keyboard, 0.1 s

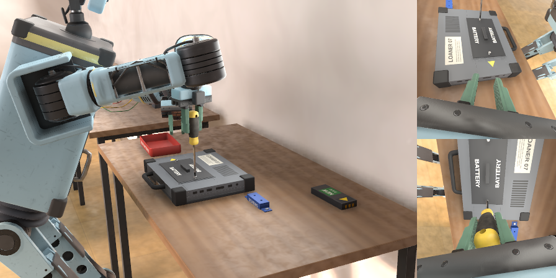R -65 380 1442, -3 100 2, 81 1 59, 33. L -132 465 1733, 2 64 -76, -100 0 -3, 30. Base. Camera 584, -1 28 96, 100 5 0

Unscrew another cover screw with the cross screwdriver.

R> q13 x33
